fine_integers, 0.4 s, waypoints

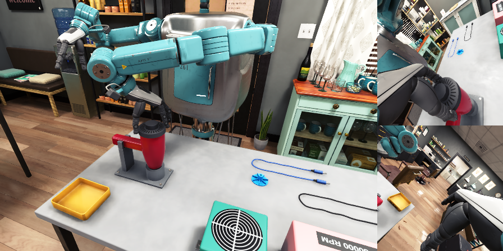R 457 -309 348, 25 7 -97, 93 25 26, 72, tips 15 -12 123, 16 105 124, 6 44 74. L 455 41 209, 0 0 -100, 86 -51 0, 85, tips 15 3 125, 23 -96 127, 6 -99 125. Base. Camera 873 420 518, -75 -44 -48, -51 86 1
45725,-30938,34758,18062,23549,3126,7180,1519,-1231,12299,1573,10548,12383,589,4351,7414,45497,4110,20858,-27256,-15549,-3,8545,1543,291,12455,2331,-9597,12714,592,-9911,12525,0,0,0

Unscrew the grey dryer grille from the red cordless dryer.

45727,-30944,34759,18062,23549,3130,7143,1500,-1198,12309,1583,10565,12422,587,4350,7401,45470,4006,20757,-26827,-16275,-1,8247,1544,-288,12499,2370,-10158,12589,639,-9244,12524,-7,-10,0
